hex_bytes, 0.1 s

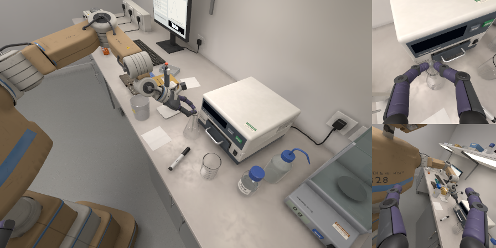R -225 236 13, -28 7 96, 86 -42 28, 126, tips 0 -74 146, 0 74 147. L 65 516 550, 77 61 19, 20 5 -98, 8, tips 0 7 146, 0 -18 147. Camera 679, 5 74 67, 100 -6 0

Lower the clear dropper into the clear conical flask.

8008008008008008000008008008008008008007ED80380E800800800FFF800800800800800800
